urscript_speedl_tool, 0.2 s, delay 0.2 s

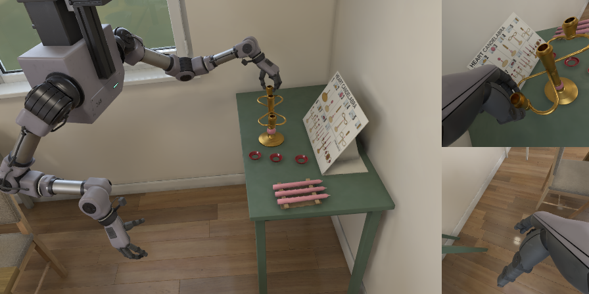R -376 963 737, 48 75 45, 5 49 -87, 96, tips 15 -12 123, 26 105 124, 5 106 125, -16 106 122, -40 102 103. L 152 817 1455, -1 100 1, -87 -1 49, 34, tips 15 -22 125, 23 -71 126, 5 -70 125, -12 -43 56, -28 -40 51. Base. Camera 1033, -6 62 78, 99 10 0

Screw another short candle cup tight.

speedl(in_tool([0.000, 0.000, 0.000, 0.00, 0.00, 0.00]), a=5) # right
rq_move(0) # right
set_thumb([0.000, 0.000, 0.000]) # right
set_index([0.000, 0.000, 0.000]) # right
set_middle([0.000, 0.000, 0.000]) # right
set_ring([0.000, 0.000, 0.000]) # right
set_little([0.000, 0.000, 0.000]) # right
speedl(in_tool([-0.001, -0.002, -0.001, 0.01, -0.02, -1.95]), a=5) # left
rq_move(143) # left
set_thumb([0.000, 0.000, 0.000]) # left
set_index([0.000, 0.000, 0.000]) # left
set_middle([0.000, 0.000, 0.000]) # left
set_ring([-0.001, 0.003, 0.019]) # left
set_little([-0.001, 0.008, 0.017]) # left
set_base([0.000, 0.000, 0.00])
